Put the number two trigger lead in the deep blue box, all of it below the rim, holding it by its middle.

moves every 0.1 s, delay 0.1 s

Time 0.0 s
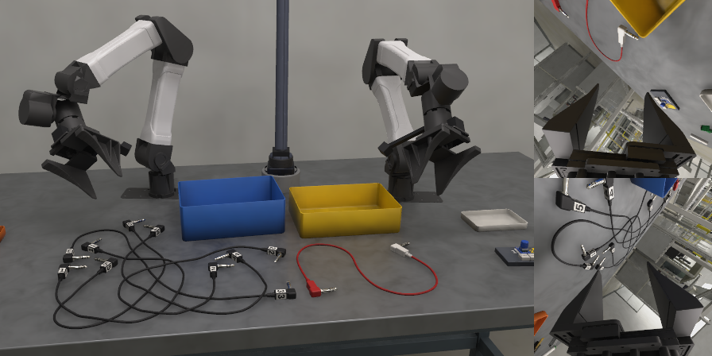C521 R419603507542555428581441503075 L582602503496567426574552543075

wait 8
R502500494502499502495
R505500487506497504483
R510501474511494508500
R514501461515492512486
R517504452516491516500
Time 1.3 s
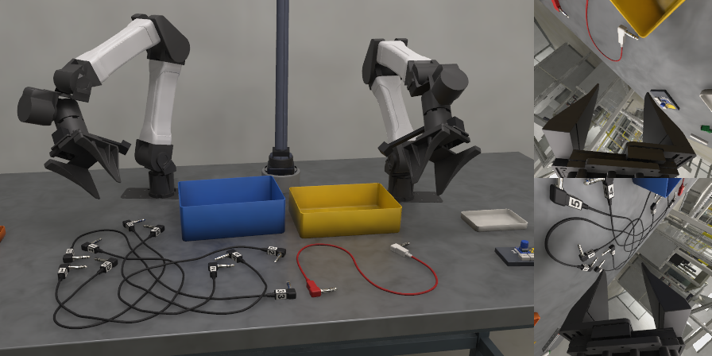C521 R422604502542564436584446502047 L582602503496567426574552543075

R519507448516491519487
R519512446514492521500
R520516446512492522488
R519520448510492522500
R519523450508492522500
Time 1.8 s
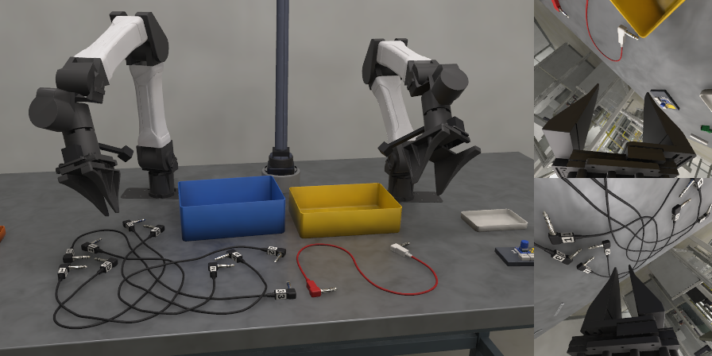C521 R429608480528586457596471504019 L582602503496567426574552543075

R518525453506493521500
R518526457504494520500
R514522467503495515500
R510516477502496511500
R506509487
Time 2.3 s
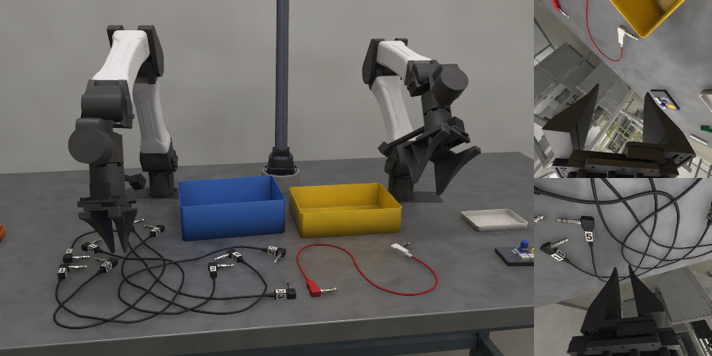C521 R435618462506593465599498512019 L582602503496567426574552543075

hold
R501502498500500501500
hold
hold
hold
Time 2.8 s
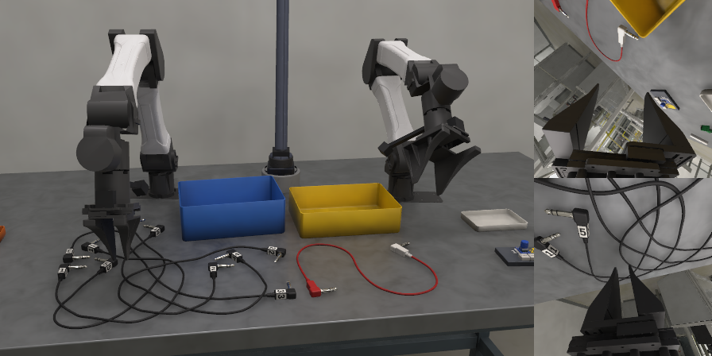C521 R436619460503594465599501513019 L582602503496567426574552543075

hold
hold
hold
hold
hold
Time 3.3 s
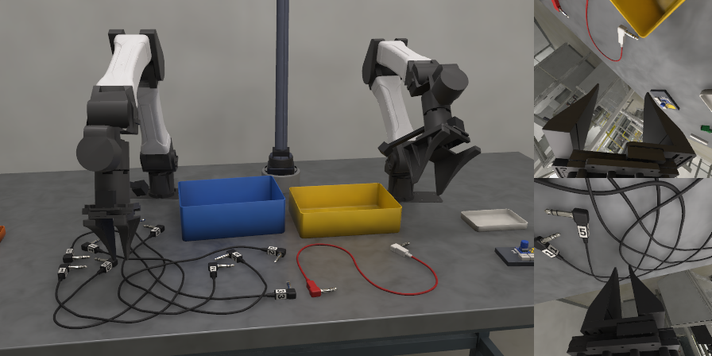C521 R436619460503594465599501513019 L582602503496567426574552543075

hold
hold
hold
hold
hold
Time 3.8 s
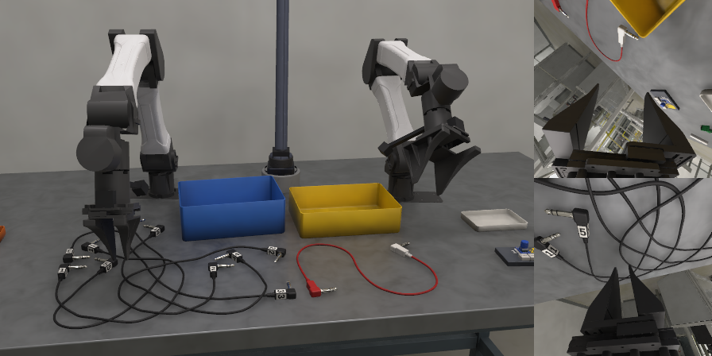C521 R436619460503594465599501513019 L582602503496567426574552543075

hold
hold
hold
hold
hold
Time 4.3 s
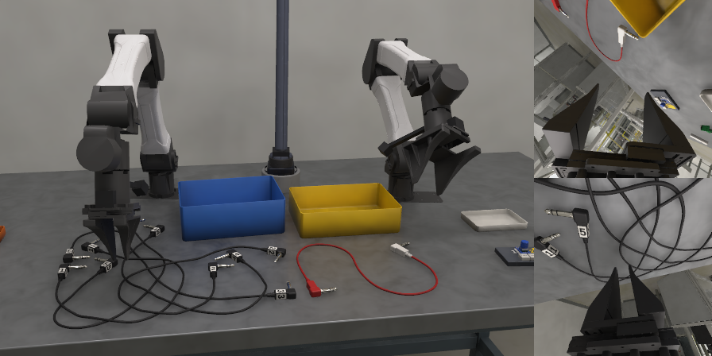C521 R436619460503594465599501513019 L582602503496567426574552543075

hold
hold
hold
hold
hold
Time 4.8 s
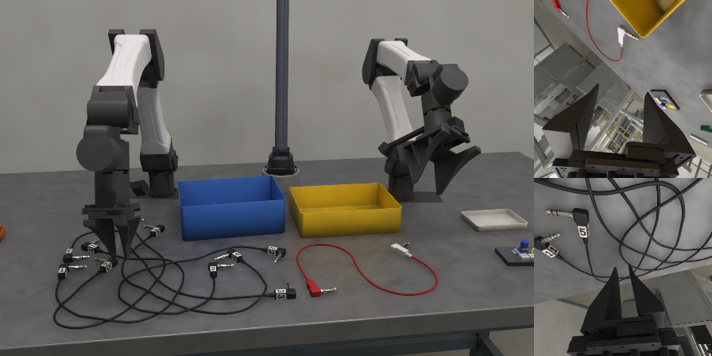C521 R436619460503594465599501513019 L582602503496567426574552543075

R499506498
R499512498
R500520498
R499526498
R499528497
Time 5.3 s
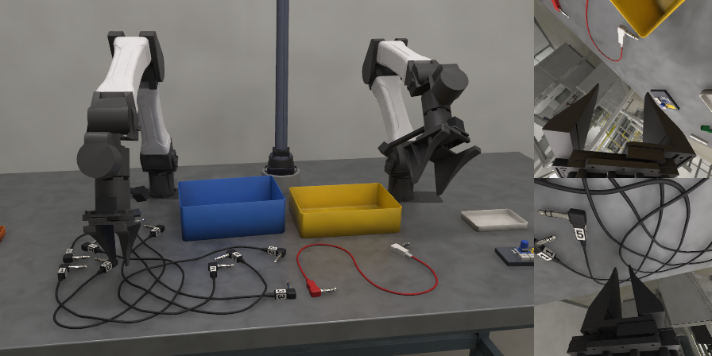C521 R436623459503594465599501513019 L582602503496567426574552543075

R500527496
R500520496
R499514497
hold
hold
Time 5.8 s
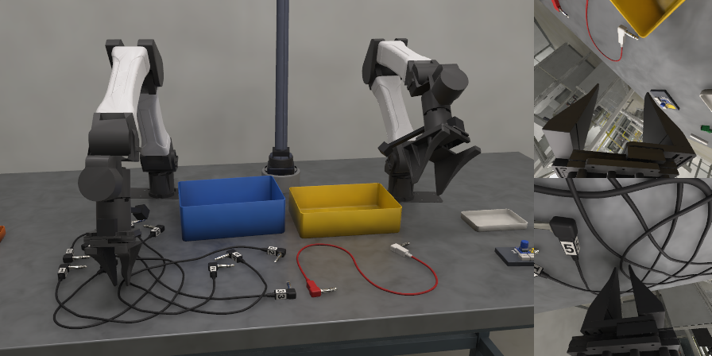C521 R436631457503593465599501513019 L582602503496567426574552543075

hold
R499505501501500500481
hold
R501504501
hold
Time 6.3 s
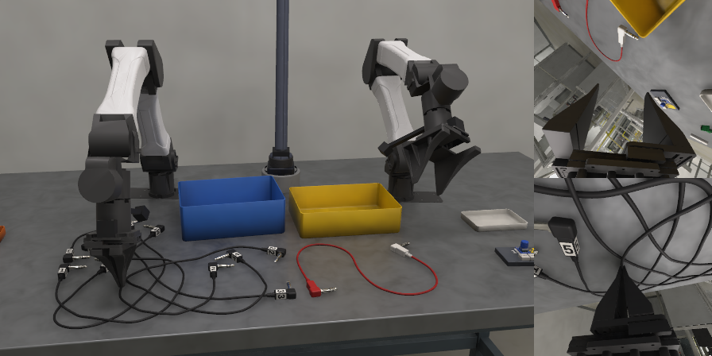C521 R436631457503593465599501513002 L582602503496567426574552543075

hold
hold
hold
hold
hold
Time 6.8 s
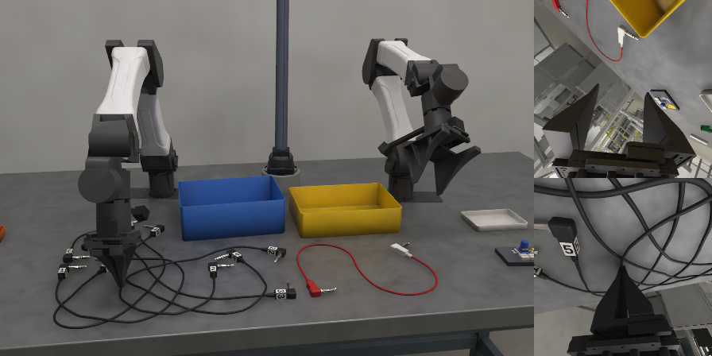C521 R436631457503593465599501513002 L582602503496567426574552543075

hold
hold
hold
hold
hold
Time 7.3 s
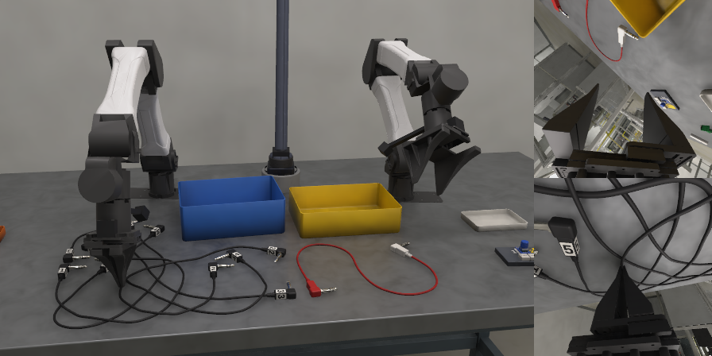C521 R436631457503593465599501513002 L582602503496567426574552543075

hold
hold
hold
hold
hold
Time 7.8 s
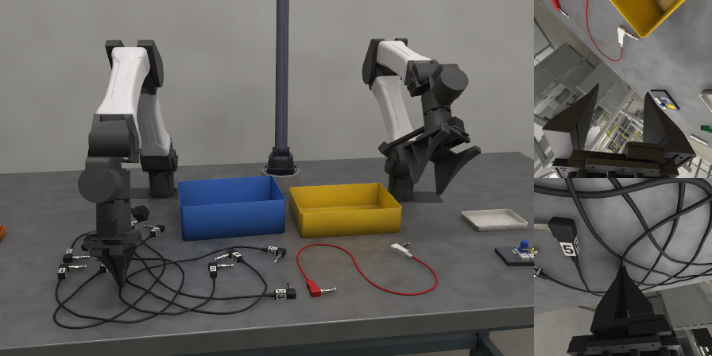C521 R436631457503593465599501513002 L582602503496567426574552543075

hold
hold
hold
hold
hold
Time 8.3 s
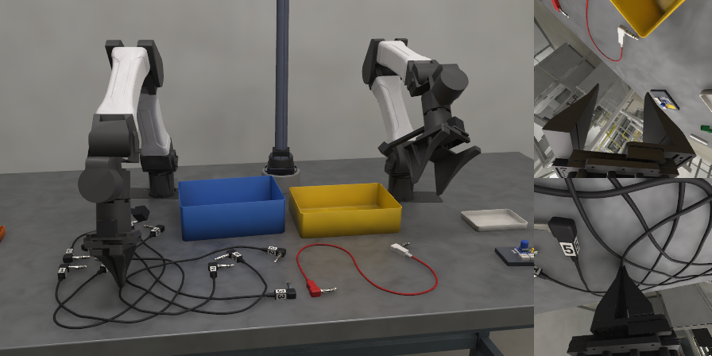C521 R436631457503593465599501513002 L582602503496567426574552543075

hold
hold
hold
hold
hold
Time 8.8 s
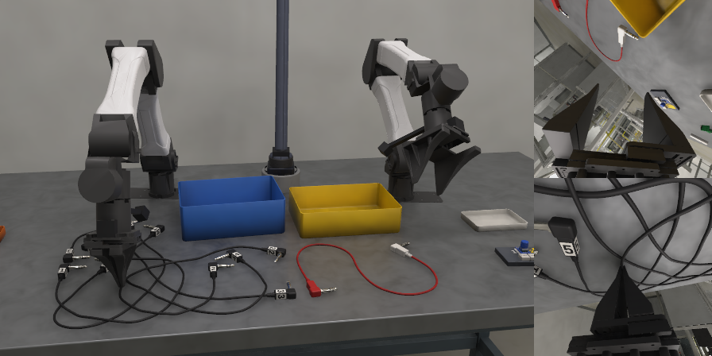C521 R436631457503593465599501513002 L582602503496567426574552543075

hold
hold
hold
hold
hold
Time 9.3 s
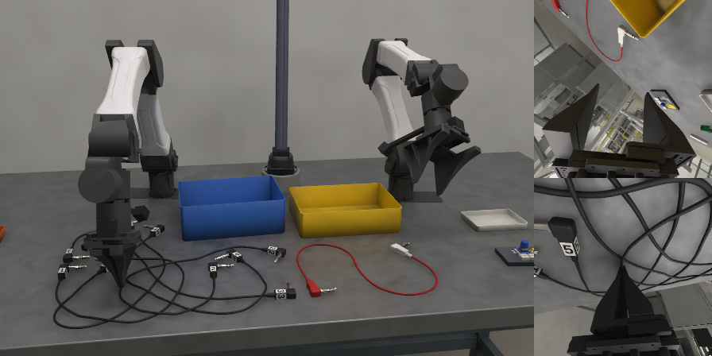C521 R436631457503593465599501513002 L582602503496567426574552543075

hold
hold
R500492502501503499500
R501480502501506499500
R506468504501508498500
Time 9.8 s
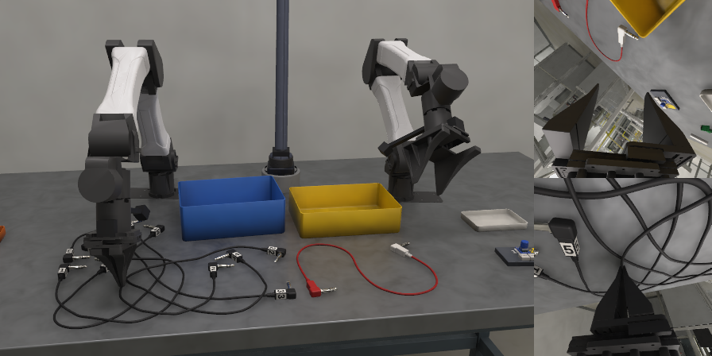C521 R436630457503594465599501511002 L582602503496567426574552543075

R510458505500509497500
R519451507499509496500
R528447509499508495500
R535446513500507495500
R540446516501507494500
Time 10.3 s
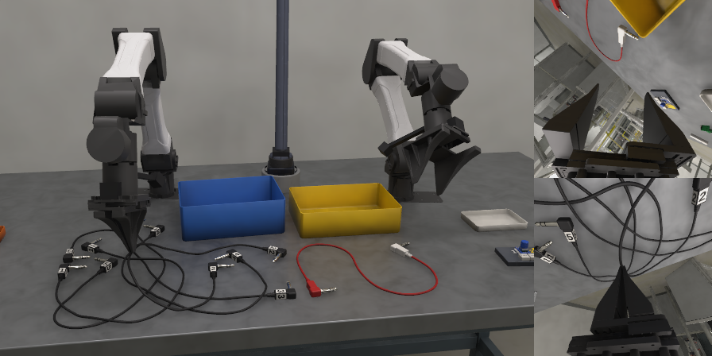C521 R443613460504594466600495499002 L582602503496567426574552543075

R545446519501507494500
R548446521501507494500
R552445522498507492500
R553444522495507490500
R550445521492508488500
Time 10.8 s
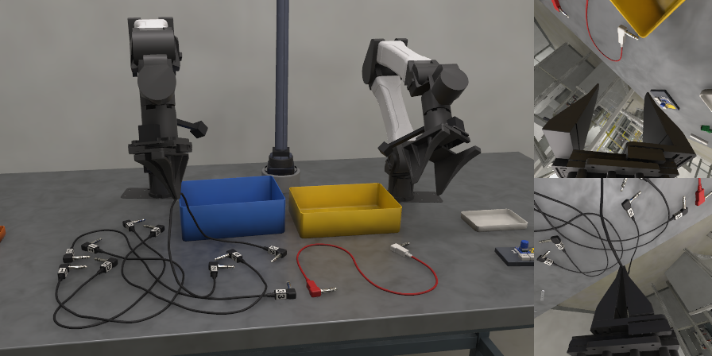C521 R464590468511593466598485489002 L582602503496567426574552543075

R547446520491508486500
R543446520491507484500
R540446519492506484500
R537447515492505485500
R534448511492504486500
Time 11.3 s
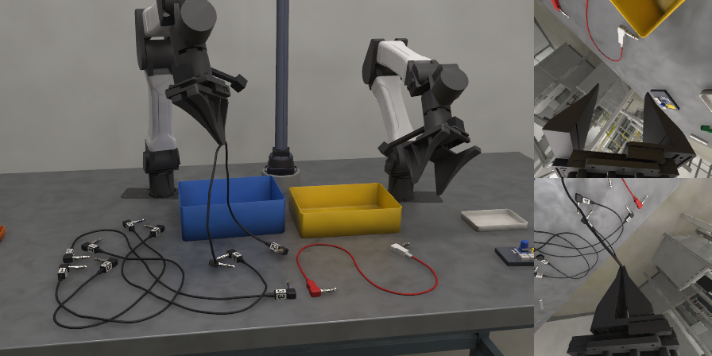C521 R483568476525585453591463482002 L582602503496567426574552543075

R529451507492501488500
R524454505491498490500
R520457503486494492500
R518457503481491494500
R513453504475487497500
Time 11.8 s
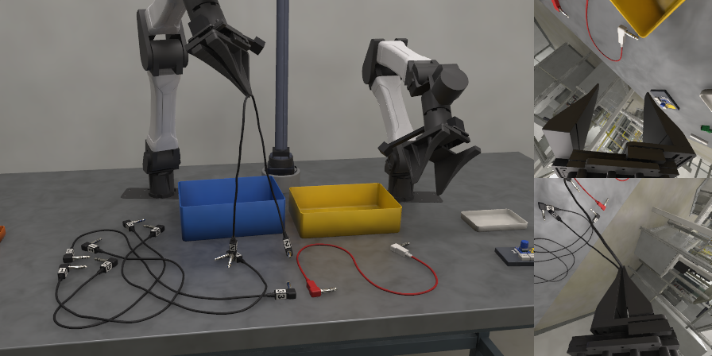C521 R494549478538572442585447490002 L582602503496567426574552543075

R507446508470484500500
R500441516466481506500
R496439524463479511500
R491445533462478519500
R487454538461477525500
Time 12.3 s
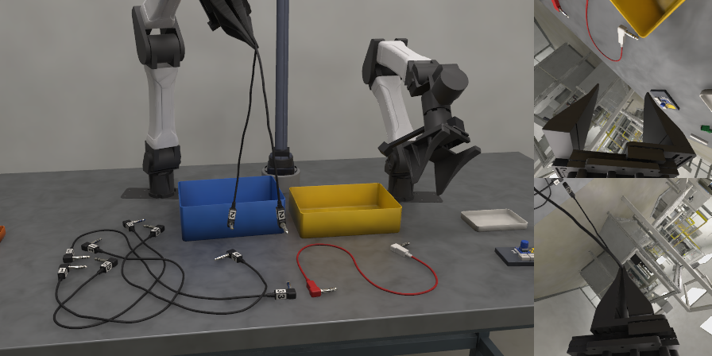C521 R495528484551546428585460535002 L582602503496567426574552543075

R483467543463475532500
R481480546467474538500
R480491548471473542500
R480497549473473544500
R481497547474474540500
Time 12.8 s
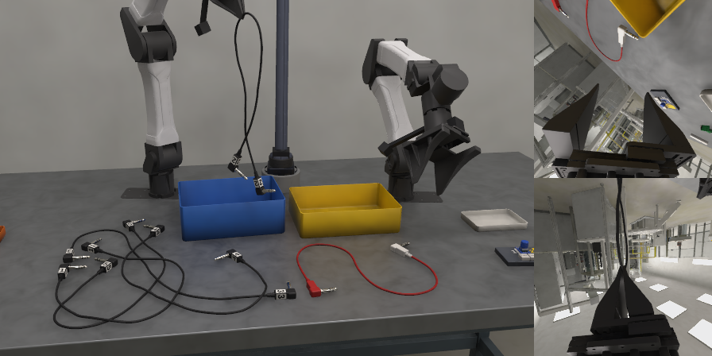C521 R488519503559540430565528571002 L582602503496567426574552543075

R481496546475475535500
R482495540476477529500
R483496534477479524500
R487498525480483520500
R490500518484486517500
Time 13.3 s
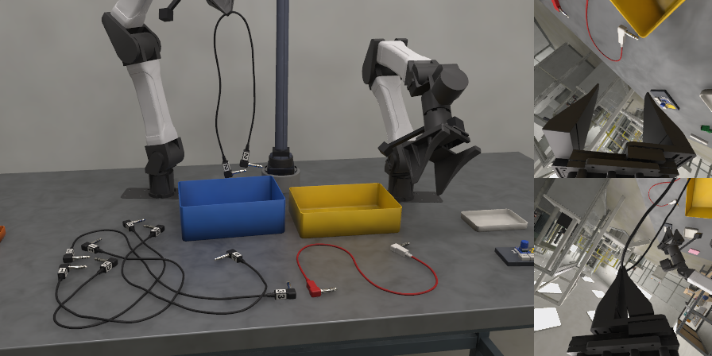C521 R482518521563545437514573566002 L582602503496567426574552543075

R494500510488490514500
R497499504491493511500
R498499501494496507500
hold
hold
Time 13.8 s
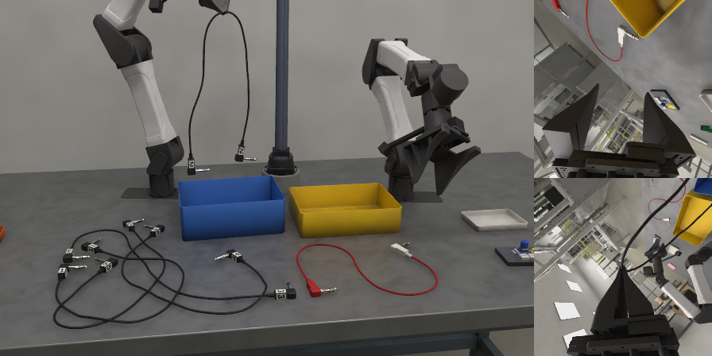C521 R480518524563547439492583555002 L582602503496567426574552543075

R498500500
hold
hold
hold
hold
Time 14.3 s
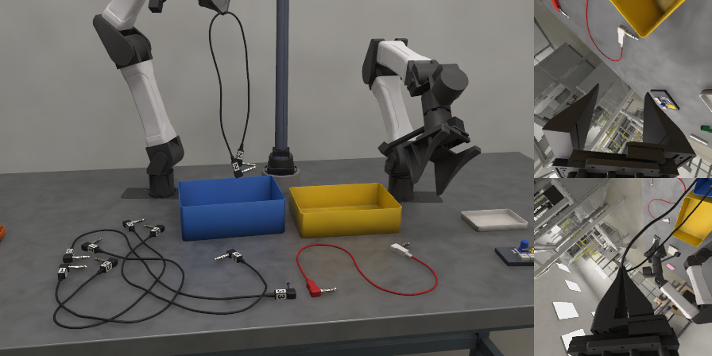C521 R480518524563547439492583555002 L582602503496567426574552543075

hold
hold
hold
hold
hold
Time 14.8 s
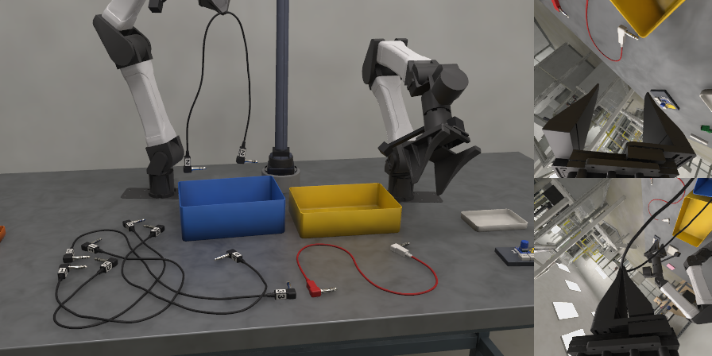C521 R480518524563547439492583555002 L582602503496567426574552543075

hold
hold
hold
hold
hold
